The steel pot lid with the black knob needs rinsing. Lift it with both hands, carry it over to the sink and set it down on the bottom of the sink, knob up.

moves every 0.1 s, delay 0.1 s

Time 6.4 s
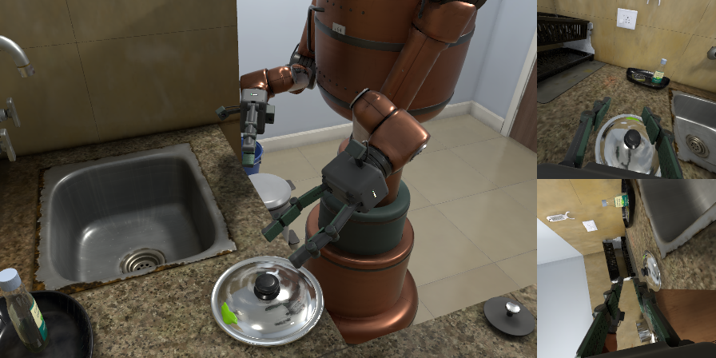C535 R487631460496513401495599513031e527641604 L505627387426543449447510584069e564640499

R500526500e503532497 L501526501e489528499
R500520500e503529496 L500520501e489525498
R500514500e503521497 L500514501e489517498
Re503512498 L500507500e491509499
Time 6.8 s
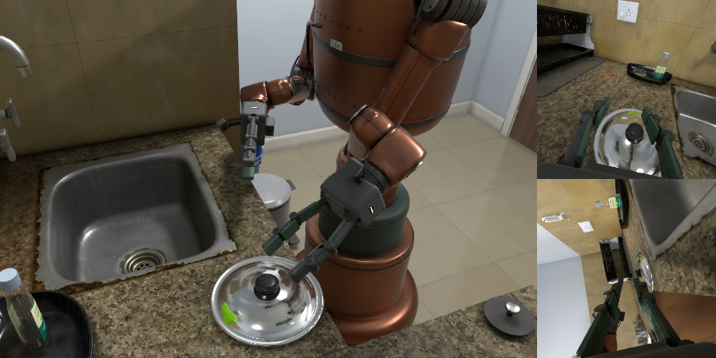C535 R487638460496513401495599513031e528651604 L505635387426543449447509584069e561648499

Le494502500
hold
hold
hold
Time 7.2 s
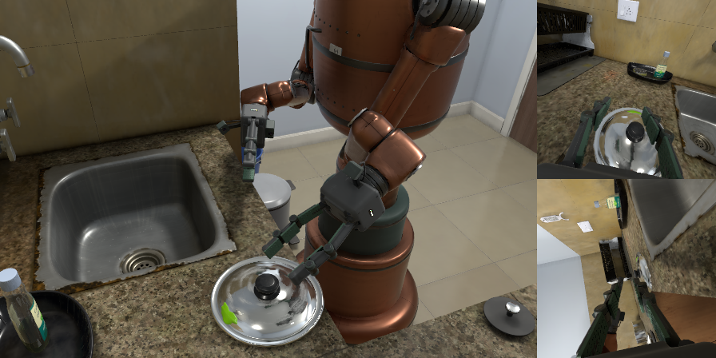C535 R487639460496513401495599513031e529654603 L506636387426543449447509584069e558651499

R497504491503498500500 L498501503504501497500
R493506480507496500500 L496500506508503494500
R490509466511494501500 L495500509512503490500
R489511456514492502500 L495502512516503487500
R494511450517491503500 L497506514518499486500
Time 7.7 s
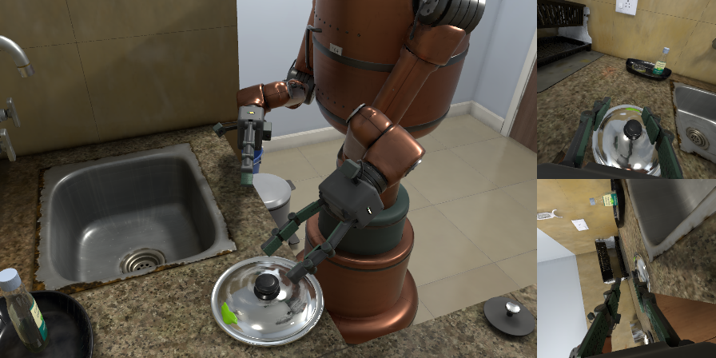C535 R486641456499518402494598518031e523652599 L505636389427549453449507586069e557650495

R499511447518490504500 L499510517518495485500
R504514448519490507500 L499517518516490486500
R505517452519491509500 L498523518513486487500
R502518461517493511500 L497525517508485489500
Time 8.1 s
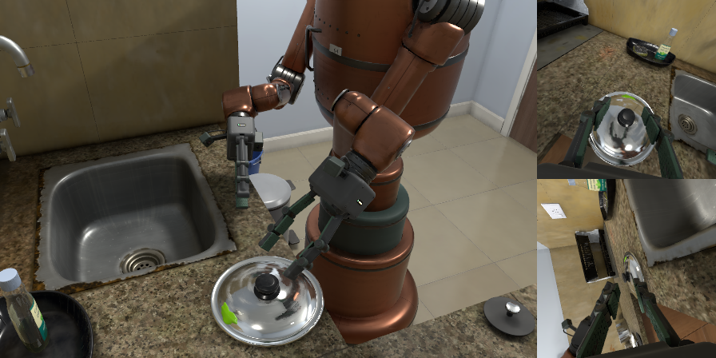C535 R484645440507535406488593534031e510644583 L504639393437567461447499585069e550647490

R498517471514496511500 L496522515504486491500
R496513482509498509500 L497515511501490493500e498499521
R497507491505499505500
hold
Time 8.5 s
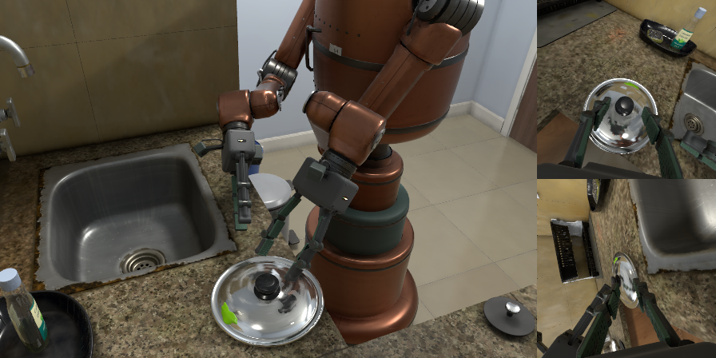C535 R484650429509550414476585547031e504635570 L503646398450576458435499576069e547645497

hold
hold
hold
R502503494 L496508495
R503505489 L492515490500500500495
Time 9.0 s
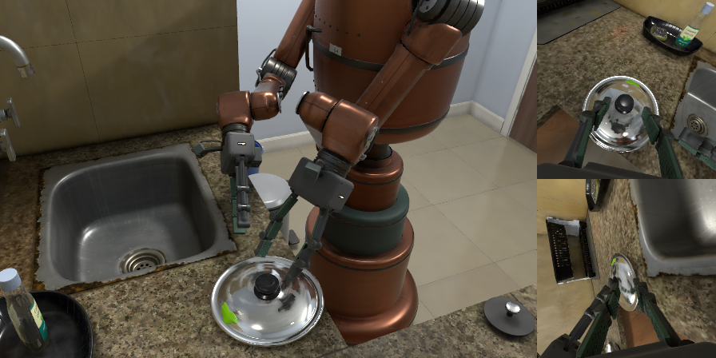C535 R484651428508552415474584548031e503634569 L503647398452577457433501575069e547646498

R504507485 L489521487
R503507485 L489521487500500500491
R502507489 L491516490
R501505492 L493510494500500501500
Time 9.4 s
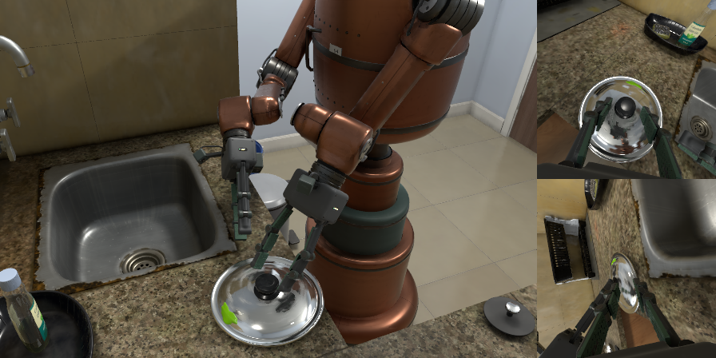C535 R485652425508552415474584548031e504632566 L500652395453577457433500575060e548646497

L496506497
hold
hold
L500500500500500500460
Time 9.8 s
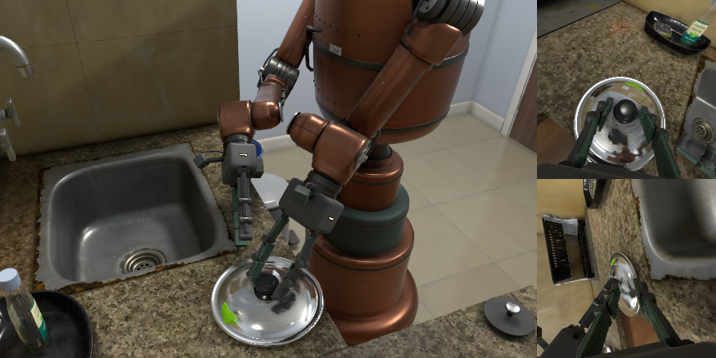C535 R485654423508552415474584548031e505631564 L498655393452577457433500575058e548646497

L500500501500500500460
L500500500500500500460
L500500500500500500460
L500500500500500500490
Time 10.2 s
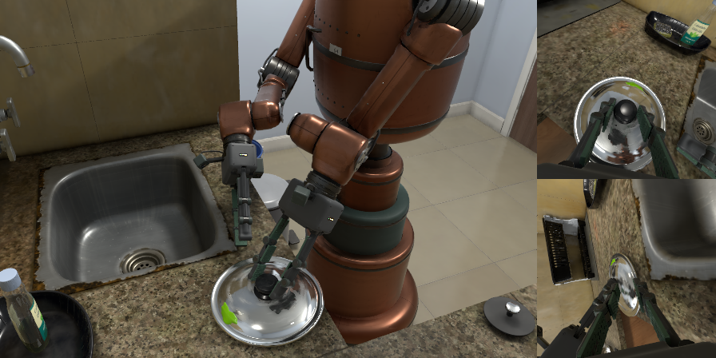C535 R485654423508552415474584548031e505631564 L498655393452576457433500575047e548646497

L500500500500500500490
R500500500 L500499500501500500490
R501502496 L501496499504500502500
R501505492 L502493497508500504500
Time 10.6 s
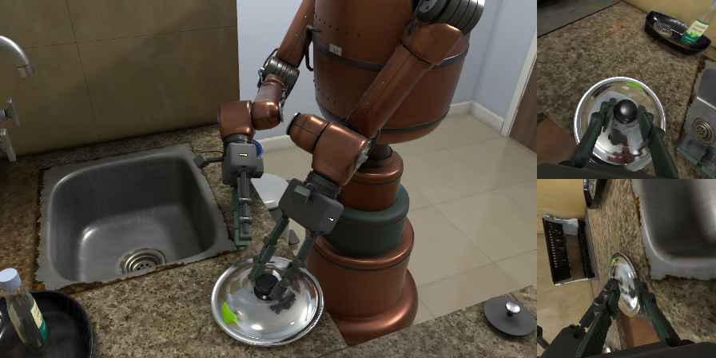C535 R485654423508552415474584548031e505631564 L498655393452577457433500575046e548646497

R502508487 L503491495511500506500
R502510484 L503490494511500506500e486491478
R502510483 Le488492485
R501510484 L502496498505500503500
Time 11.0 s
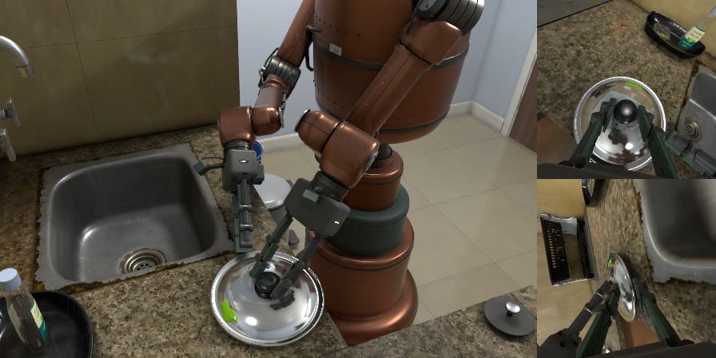C535 R485656419508551415474584548031e506630561 L499652392448578465434489574046e545644491

R501506489
L500499500
hold
R500500500500500500469
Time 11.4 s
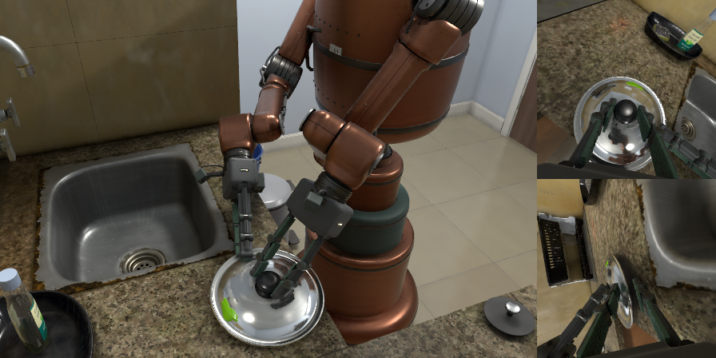C535 R486658415508552415474584548031e506627557 L499652391447578467434486574046e543643490

hold
hold
hold
hold
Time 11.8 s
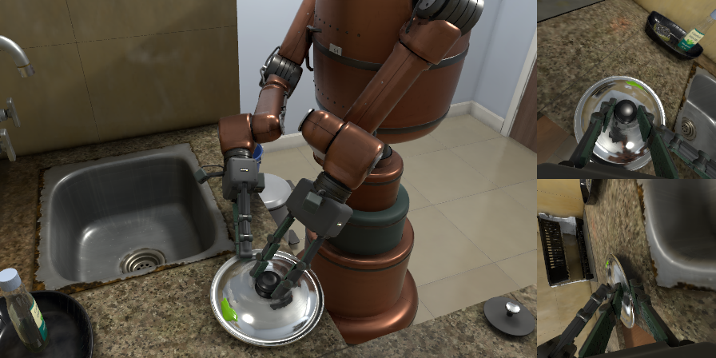C535 R486658415508551415474584548015e506627557 L499652391447578467434486574046e543643490

hold
hold
hold
R496494505501502501500 L495492504500501500500
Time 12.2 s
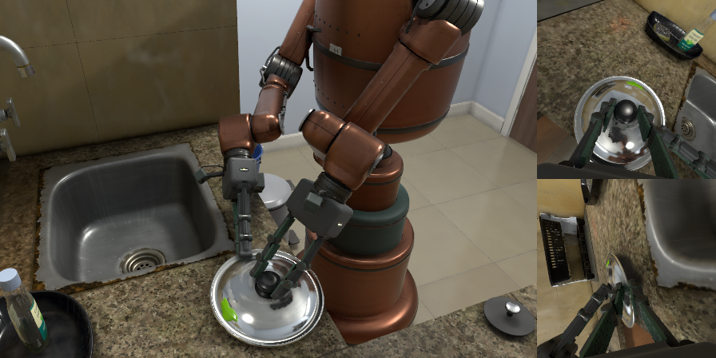C535 R486658415509550414475585547013e506627557 L499652391447578467434486574046e543643489

R491487510502504501500 L488484508500503500500e484491501
R482480518502508501500 L476477515500507500500e474484503
R473477526501511501500 L464474522499511500500
R465480534501515501500 L452477529499515500500
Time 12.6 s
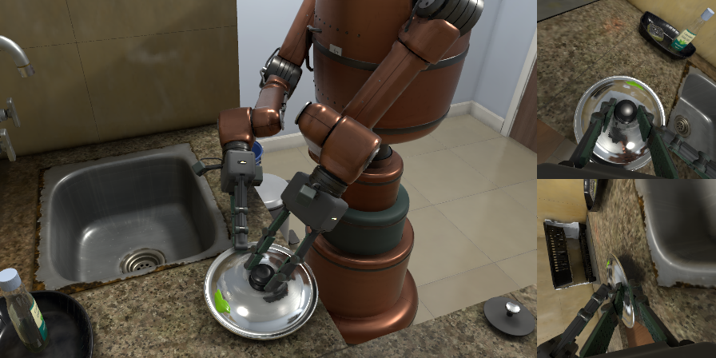C535 R483654418504551414477584548013e506629559 L495648394445578470437485576046e540641489

R459484539501518501500 L444481533499518500500
R457490541501520501500 L439486535500520500500
R455495542501521500500e512518520 L437491536500521501500
R455499541502521500500 L436495537500521501500
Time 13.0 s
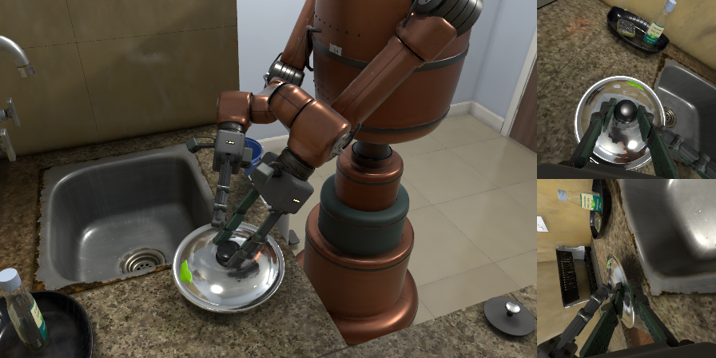C535 R471649429488550414486585551013e509635566 L479643403441579480452486587046e532636491

R455502540502521500500 L436498537500521502500
R456503540503521500500 L436500538500521502500
R456503539503521500500 L437501538501521502500e487488497
R457502540504520500500 L438501540502521501500
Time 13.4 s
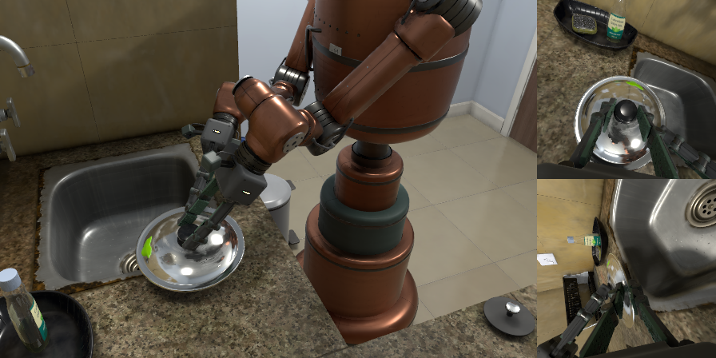C535 R457649442470550419498585553013e514640571 L459643414438578494473486595046e528632492

R458500541505520499500e499503507 L440500541503520500500
R460496545508518498500e486500511 L443498546506519499500
R463492548511516497500e478496510 L448497549509516498500
R467494550515511495500e473492508 L456503550513511496500
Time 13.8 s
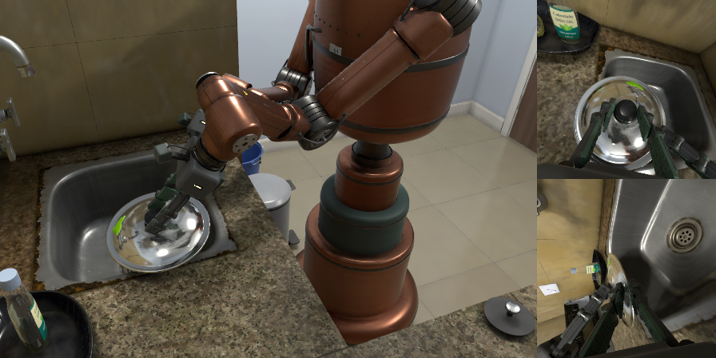C535 R445648454454554429510582556013e516642573 L441643427439579510493482598046e523627490

R470501548518506493500e471489505 L464513548516507495500
R470517538518503493500e472488503 L468530538516503494500
R468533527515501494500e475489502 L468544527514501495500
R467548517512500495500e480490501 L468555517510501496500
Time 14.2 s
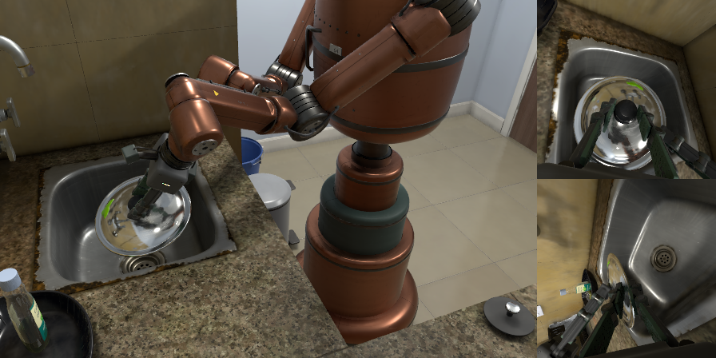C535 R435649468453567442520572567012e508640576 L429648440445579527499467594046e517621490

R467556510510500496500e483491500 L468560510508500497500
R471561506508500497500e487491498 L472563506506500498500
R474563504507500498500e489492496 L475565504505500498500
R480562503506500498500 L481562503
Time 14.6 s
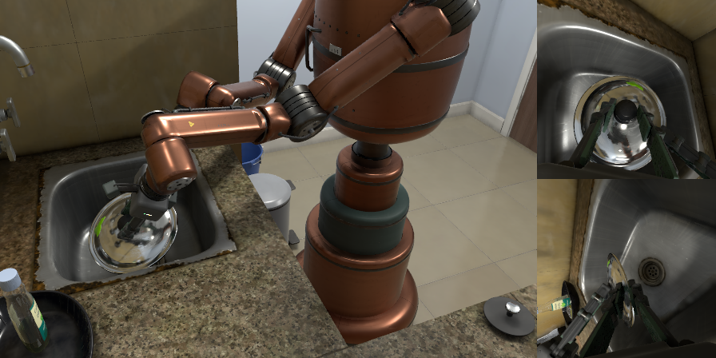C535 R425665471456573448522565573012e503638577 L419667444448578534498459591046e516619485

R485558502 L486557502502500499500
R491549501 L493547501
R495539500 L497537500501500500500
R498528500 L500525500
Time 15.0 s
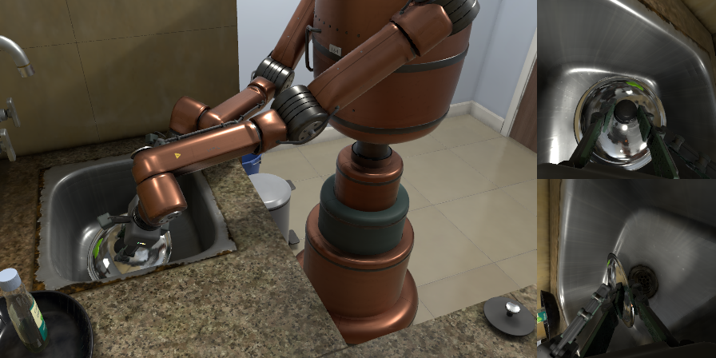C535 R420681472457575450523563574012e502637576 L414685445449578536497456590046e515616477

R499519500502501499519 L501516500
R500512500 L501508500
hold
R500502499501500500500
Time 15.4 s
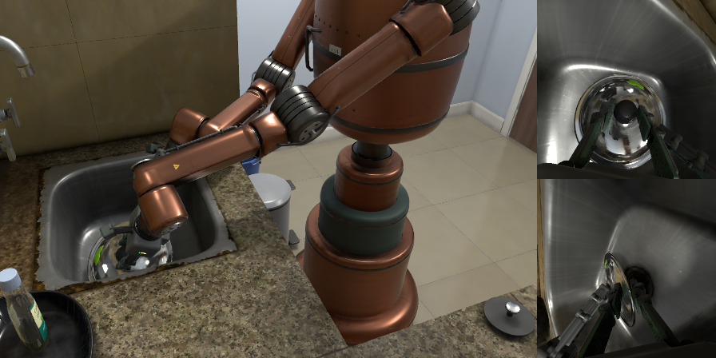C535 R420688472457576451524562575024e502636575 L414690445449578537497456590046e515614474

R500500500
hold
R501497502
R506489507
R512479513 L501501501499500500500
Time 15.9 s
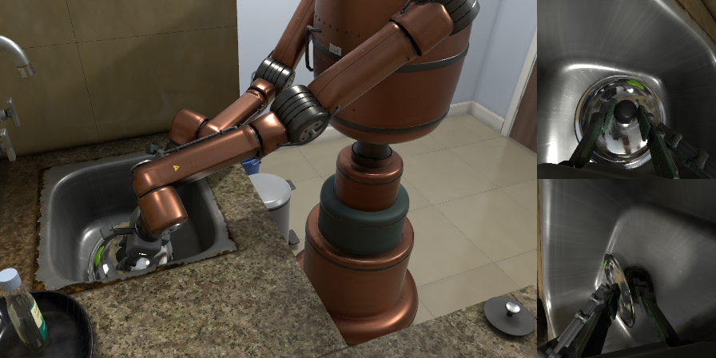C535 R420688472457576452523561576031e502636574 L414690444449578537497456590046e515614473

R517468518496500501500e512518527 L502505505493500503500
R520461520491500503500e517522534 L504509511486500505500
R521458519486500504500e522525537 L506513515480500508500
R522457518483500504500e527525537 L507515517478500509500
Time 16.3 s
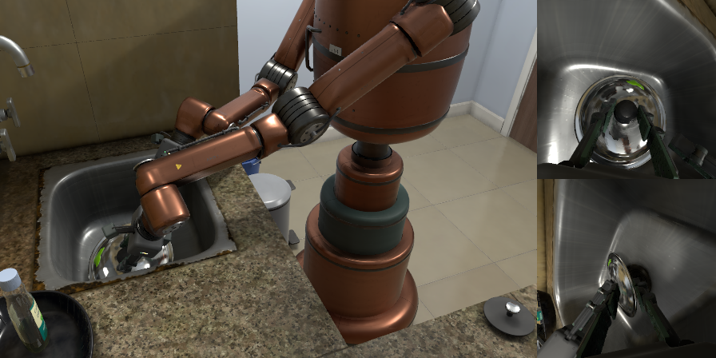C535 R424680476456574449523564574031e505640580 L414692445448579532498461592045e516617477

R521458516482500504500e528523534 L506515516478500509500
R520459515482500504500e528520532 L506515514480500508500
R518462514483500504500 L504513512482500507500
R517466513484500504500 L504511510485500506500
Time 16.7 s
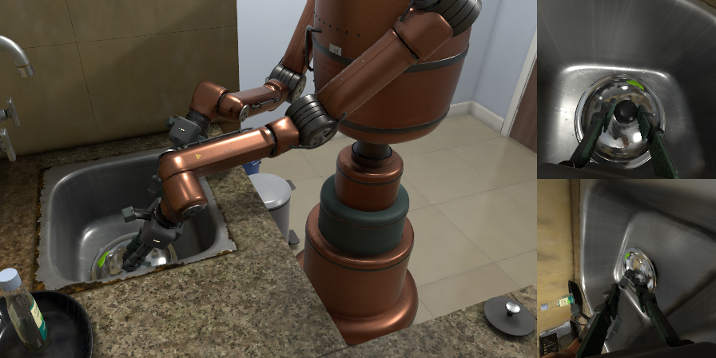C535 R431668481453562437520576561031e513647591 L416696450441579514501483599045e524629494

R514471511487500503500 L503509507488500505500
R511478509490500503500 L502507505492500504500e512511510
R507485506493500502500 Le509508504
hold
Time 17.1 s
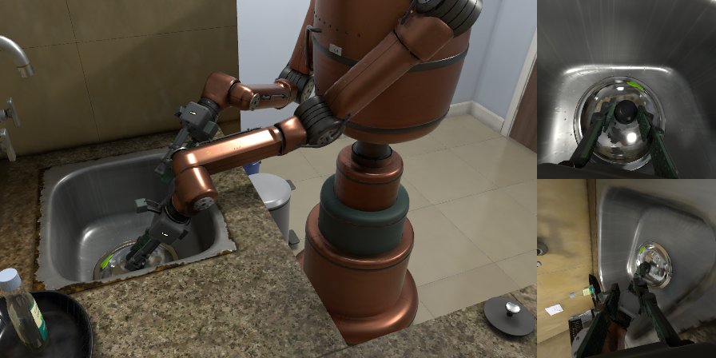C535 R435658485451551429517585549031e520651597 L417699453436577502501498600045e530633502

L501502500499500501490
hold
hold
hold
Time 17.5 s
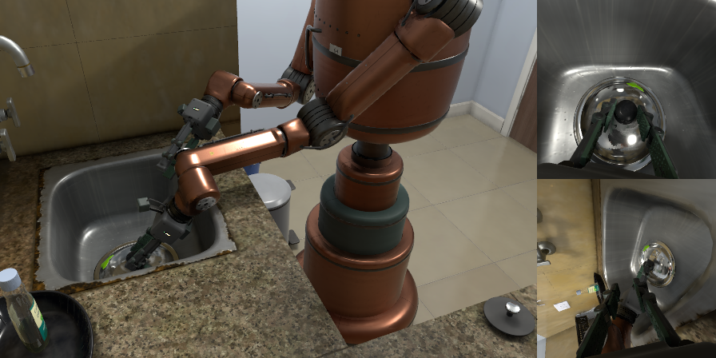C535 R436656486451548427516587546031e522652599 L417699453435576501501499600044e531635502

hold
hold
L500502500499500499521
hold
hold
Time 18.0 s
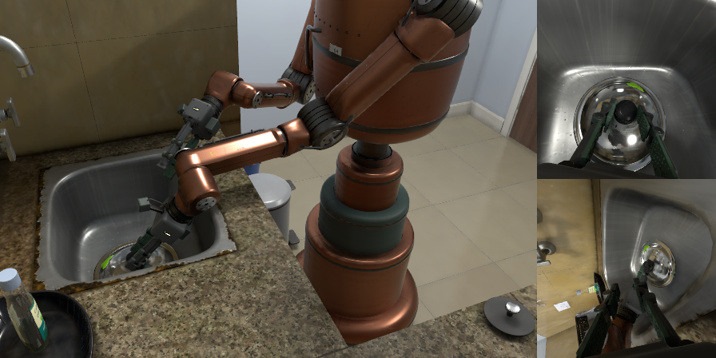C535 R436656486451548427516587546031e522652599 L417699453435576501501500600046e531635502

L501502501500500499500
hold
hold
L502491499e504503499
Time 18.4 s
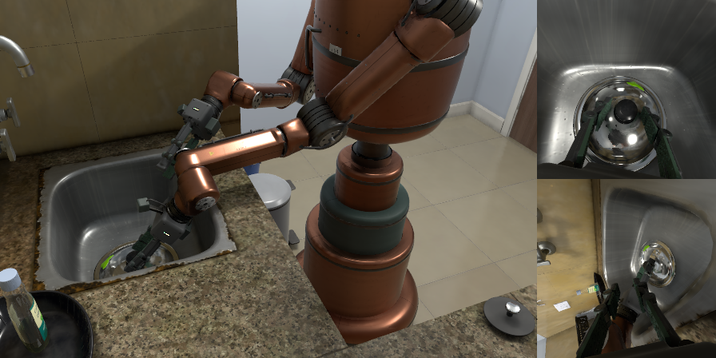C535 R436656485451548427516587546031e522652599 L417700453436577501501500600064e531635502

L504476499e510507498
L503459494e509507494
R501499500 L498445485e500500488
L492438476e489492481
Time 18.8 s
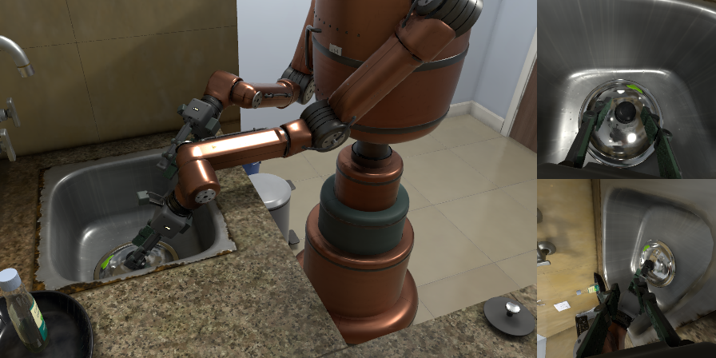C535 R436656485451548427516587546031e522652599 L418693452436576500501500600064e533636502

L488434468
L487433463
L487433461
L490444466
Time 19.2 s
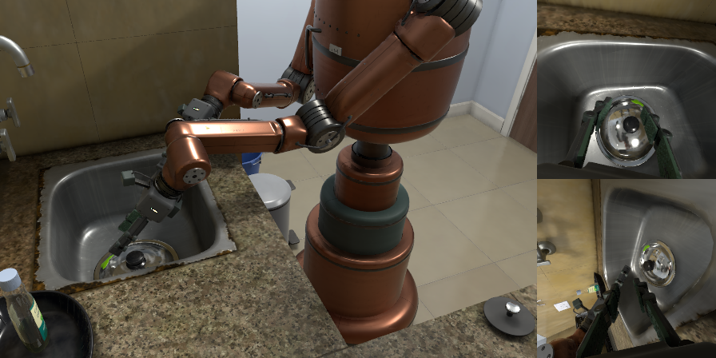C535 R436656485451548427516587546031e522652599 L415673443436577501501500600064e529633496

L493463478
hold
L499493496
hold
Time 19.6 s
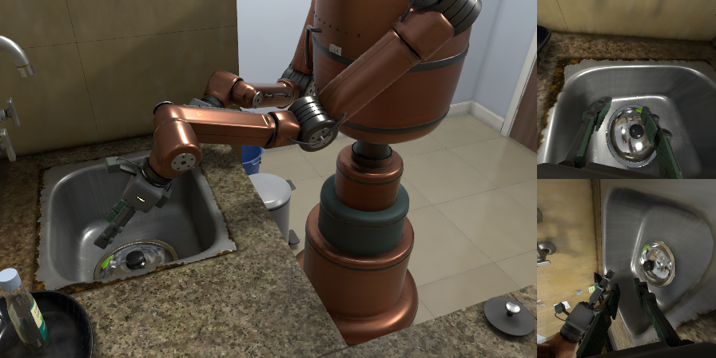C535 R436656485451548427516587546031e522652599 L413662436436577501501500600064e523628489

hold
hold
hold
hold
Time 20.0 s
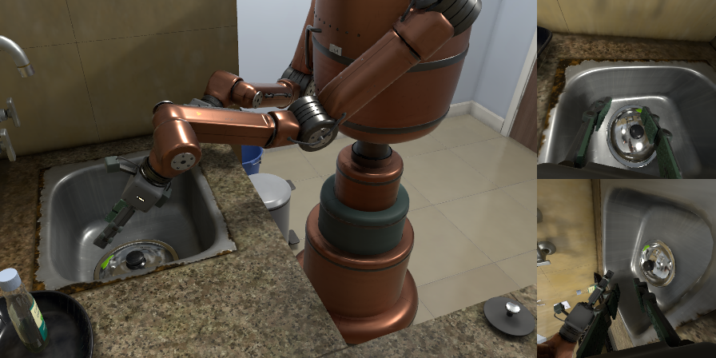C535 R436656485451548427516587546031e522652599 L412662435436577501501500600064e523627489

hold
hold
hold
hold
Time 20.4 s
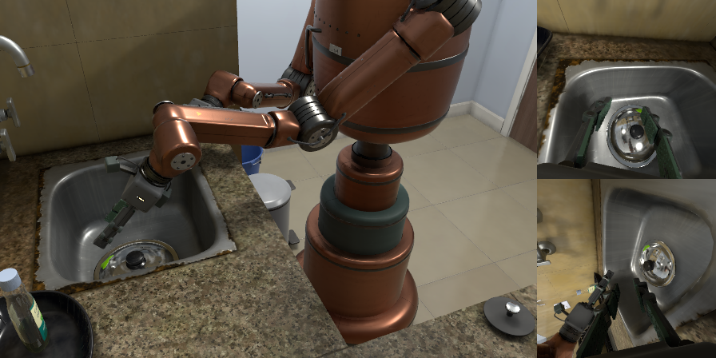C535 R436656485451548427516587546031e522652599 L412662435436577501501500600064e523627489

done
